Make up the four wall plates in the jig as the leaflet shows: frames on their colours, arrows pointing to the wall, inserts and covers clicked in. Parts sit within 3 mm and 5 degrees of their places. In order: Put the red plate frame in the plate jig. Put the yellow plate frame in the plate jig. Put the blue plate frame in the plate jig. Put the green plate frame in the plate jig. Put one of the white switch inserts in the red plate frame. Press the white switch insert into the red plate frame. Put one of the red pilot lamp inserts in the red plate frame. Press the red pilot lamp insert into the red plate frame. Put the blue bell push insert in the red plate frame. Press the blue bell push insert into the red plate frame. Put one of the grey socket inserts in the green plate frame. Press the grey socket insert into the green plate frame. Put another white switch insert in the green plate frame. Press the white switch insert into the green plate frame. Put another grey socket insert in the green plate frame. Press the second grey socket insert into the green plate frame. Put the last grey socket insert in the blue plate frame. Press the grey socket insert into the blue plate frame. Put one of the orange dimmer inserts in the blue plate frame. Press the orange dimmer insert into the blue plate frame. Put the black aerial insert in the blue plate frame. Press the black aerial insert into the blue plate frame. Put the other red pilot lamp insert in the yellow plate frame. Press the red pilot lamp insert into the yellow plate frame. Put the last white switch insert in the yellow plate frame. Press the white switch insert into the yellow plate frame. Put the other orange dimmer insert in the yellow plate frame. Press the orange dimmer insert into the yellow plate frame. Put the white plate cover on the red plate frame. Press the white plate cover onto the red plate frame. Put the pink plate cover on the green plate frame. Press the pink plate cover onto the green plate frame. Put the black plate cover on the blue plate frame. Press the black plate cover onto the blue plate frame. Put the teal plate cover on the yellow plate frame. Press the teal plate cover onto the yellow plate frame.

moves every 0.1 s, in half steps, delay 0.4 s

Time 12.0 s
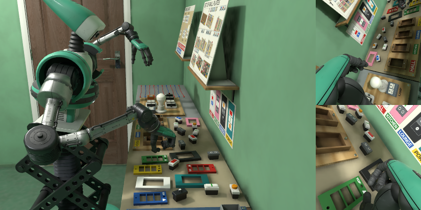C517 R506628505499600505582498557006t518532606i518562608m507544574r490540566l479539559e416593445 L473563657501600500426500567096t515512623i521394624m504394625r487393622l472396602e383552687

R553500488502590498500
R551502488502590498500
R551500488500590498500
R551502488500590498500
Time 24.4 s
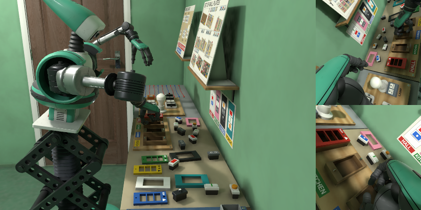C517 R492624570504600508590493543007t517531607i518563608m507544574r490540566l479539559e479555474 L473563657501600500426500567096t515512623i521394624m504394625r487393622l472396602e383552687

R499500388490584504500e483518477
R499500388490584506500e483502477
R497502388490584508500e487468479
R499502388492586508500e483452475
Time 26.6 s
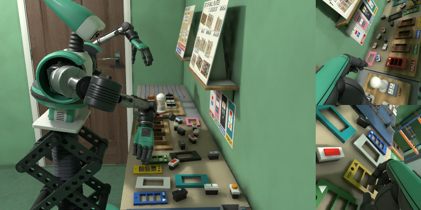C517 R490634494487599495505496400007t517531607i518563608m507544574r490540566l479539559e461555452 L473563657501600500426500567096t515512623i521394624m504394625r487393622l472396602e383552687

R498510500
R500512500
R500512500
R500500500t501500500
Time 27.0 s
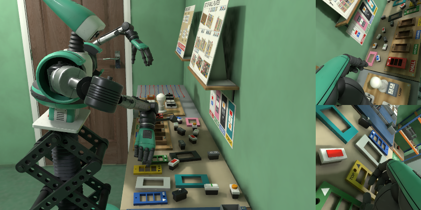C517 R491636493487599495505496400007t517531607i518563608m507544574r490540566l479539559e462556452 L473563657501600500426500567096t515512623i521394624m504394625r487393622l472396602e383552687

hold
hold
hold
hold
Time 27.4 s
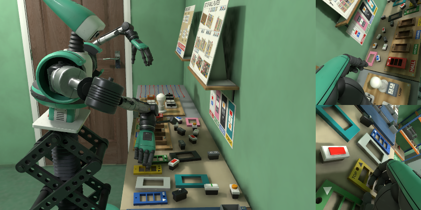C517 R491638493488599495505496400007t516531606i518563608m507544574r490540566l479539559e462556453 L473563657501600500426500567096t515512623i521394624m504394625r487393622l472396602e383552687

hold
R500498500
R500494500
R500488500
R500484500
R500484500
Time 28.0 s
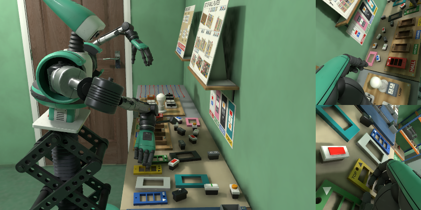C517 R491638493487599495505496400007t518531606i518563608m507544574r490540566l479539559e462556453 L473563657501600500426500567096t515512623i521394624m504394625r487393622l472396602e383552687

R500490500
hold
hold
R500496500
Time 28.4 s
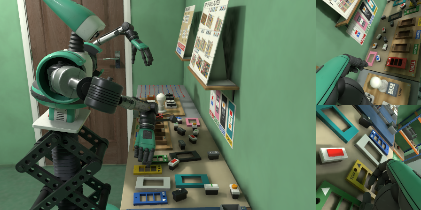C517 R491636493487599495505496400007t518531606i518563608m507544574r490540566l479539559e461556452 L473563657501600500426500567096t515512623i521394624m504394625r487393622l472396602e383552687

R500494500498502498500
hold
hold
R498502500
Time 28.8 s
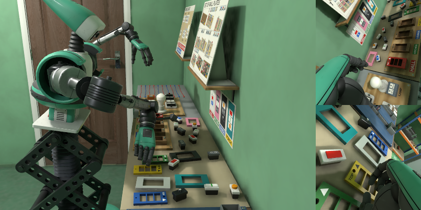C517 R491634493487599495505496400007t518531606i518563608m507544574r490540566l479539559e461555452 L473563657501600500426500567096t515512623i521394624m504394625r487393622l472396602e383552687

R498504500
hold
hold
hold
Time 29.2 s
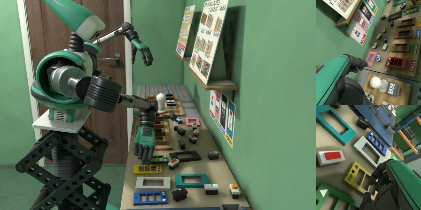C517 R491634493488599494504495400007t518531606i518563608m507544574r490540566l479539559e461555452 L473563657501600500426500567096t515512623i521394624m504394625r487393622l472396602e383552687

R500502500
R500508498
R500510498502500500500
R500510500
R500510500
R500512500
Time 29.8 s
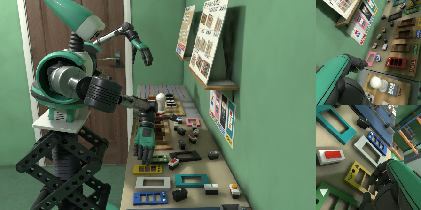C517 R491634493488599494504495400007t518531606i518563608m507544574r490540566l479539559e461555452 L473563657501600500426500567096t515512623i521394624m504394625r487393622l472396602e383552687

R500512500
R500512500
R500498500
hold
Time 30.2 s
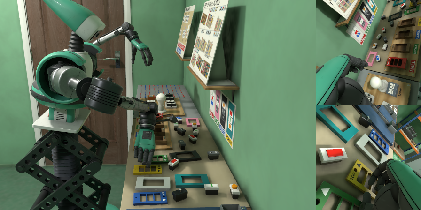C517 R491637493488599495504496400007t518531606i518563608m507544574r490540566l479539559e461556452 L473563657501600500426500567096t515512623i521394624m504394625r487393622l472396602e383552687

R500500498
hold
hold
hold
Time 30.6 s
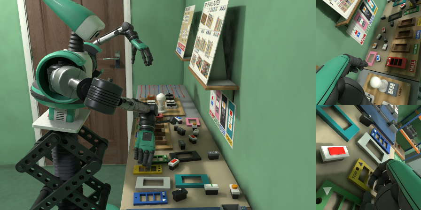C517 R491638493488599495504496400006t517532605i518563608m507544574r490540566l479539559e461557452 L473563657501600500426501567096t515512623i521394624m504394625r487393622l472396602e383552687

R500494500t499500500
R500488500
R500484500
R500484500
R500490500
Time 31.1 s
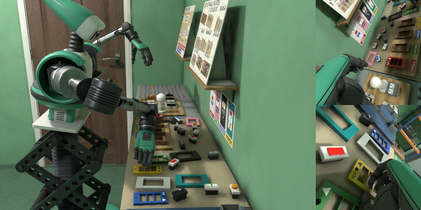C517 R491638493488599495504496400007t518531606i518563608m507544574r490540566l479539559e461557452 L473563657501600500426500567096t515512623i521394624m504394625r487393622l472396602e383552687

hold
hold
R500496500
R500494500
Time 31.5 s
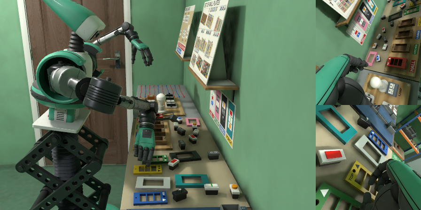C517 R491635493488599495504496400007t517531606i518563608m507544574r490540566l479539559e461556452 L473563657501600500426500567096t515512623i521394624m504394625r487393622l472396602e383552687

R500494500500498502500
hold
R500502500
R500504502
hold
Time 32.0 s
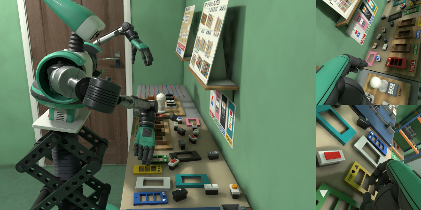C517 R491634493488599495504496400007t517531606i518563608m507544574r490540566l479539559e461556451 L473563657501600500426500567096t515512623i521394624m504394625r487393622l472396602e383552687

hold
hold
R500504498
R500508498
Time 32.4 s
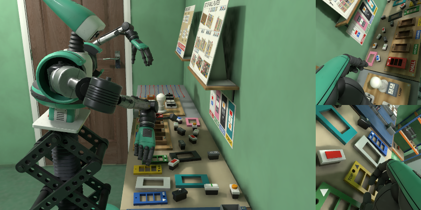C517 R491634493487599495505496400007t517531606i518563608m507544574r490540566l479539559e461556452 L473563657501600500426500567096t515512623i521394624m504394625r487393622l472396602e383552687

R498510500498500498500
R498510500
R498512500500500500500
R500512500
R500512500
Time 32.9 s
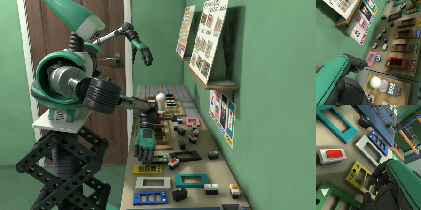C517 R491635493488599495505496400007t517531606i518563608m507544574r490540566l479539559e461556452 L473563657501600500426500567096t515512623i521394624m504394625r487393622l472396602e383552687

R500510500
R500498500t501500501
hold
Rt501499501
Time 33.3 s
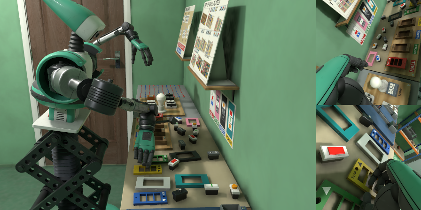C517 R491637493488599495505495400007t517531606i518563608m507544574r490540566l479539559e461557452 L473563657501600500426500567096t515512623i521394624m504394625r487393622l472396602e383552687

hold
hold
hold
hold
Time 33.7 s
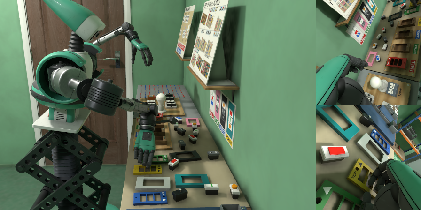C517 R491638493488599495505495400006t517532606i518563608m507544574r490540566l479539559e461557452 L473564657501600500426500567096t515512623i521394624m504394625r487393622l472396602e383552687

R500494498
R500488500
R500484500
R500484500
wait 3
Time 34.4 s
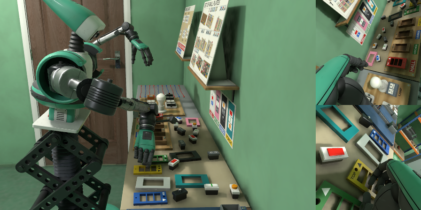C517 R491636493488599495505495400007t518531607i518563608m507544574r490540566l479539559e461557452 L473563657501600500426500567096t515512623i521394624m504394625r487393622l472396602e383552687

R500496500
R500494500
hold
hold
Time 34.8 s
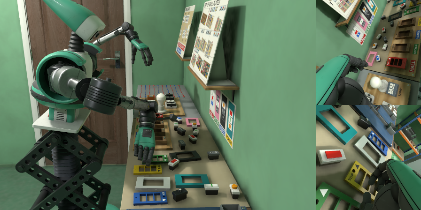C517 R491634493488599495505495400007t518531607i518563608m507544574r490540566l479539559e461556452 L473563657501600500426500567096t515512623i521394624m504394625r487393622l472396602e383552687

hold
R500504502
hold
hold
hold
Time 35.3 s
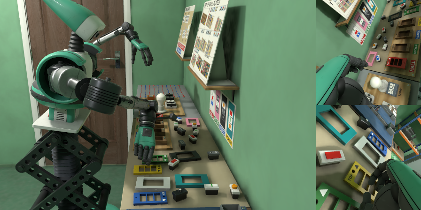C517 R491634493488599495505495400007t518531607i518563608m507544574r490540566l479539559e461556452 L473563657501600500426500567096t515512623i521394624m504394625r487393622l472396602e383552687

R498502498
R498506498
R498510498
R500510500
R500510500
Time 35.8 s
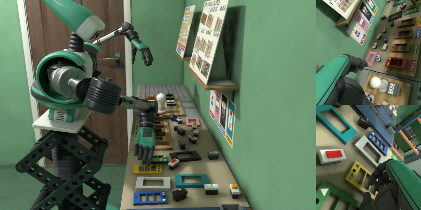C517 R491634493488599495505495400007t518531607i518563608m507544574r490540566l479539559e461556452 L473563657501600500426500567096t515512623i521394624m504394625r487393622l472396602e383552687

R500512500
R500512500
R500512500
R500500500
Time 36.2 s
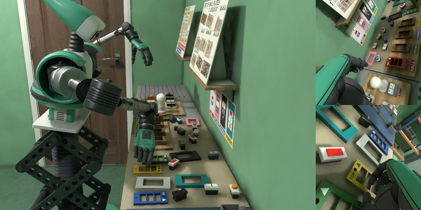C517 R491636493488599495505495400007t518531607i518563608m507544574r490540566l479539559e461557452 L473563657501600500426500567096t515512623i521394624m504394625r487393622l472396602e383552687

hold
R500500498
hold
hold
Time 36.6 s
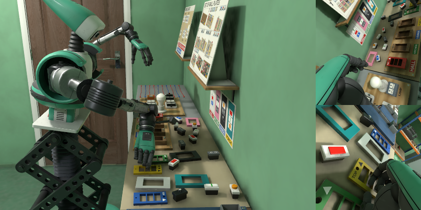C517 R491638493488599495505495400006t517532605i518563608m507544574r490540566l479539559e461558452 L473563657501600500426501567096t515512623i521394624m504394625r487393622l472396602e383552687

hold
R500494500
R500486500
R500482500
R500484500
